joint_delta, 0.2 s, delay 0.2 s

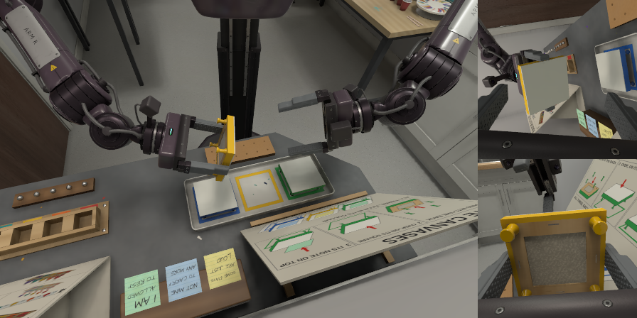R joints 61 58 -85 100 -22 39 46, 472 -45 1013, 0 96 -27, 100 2 5, 98. L joints 79 69 -105 109 -16 42 130, 438 96 1030, -1 -94 -33, 22 32 -92, 110. Torso joints 790. Base. Camera 772 -25 1415, -56 3 -83, 2 100 2

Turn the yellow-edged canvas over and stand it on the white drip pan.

R418488530526639541567492 L385458552450658569638500 B500500500
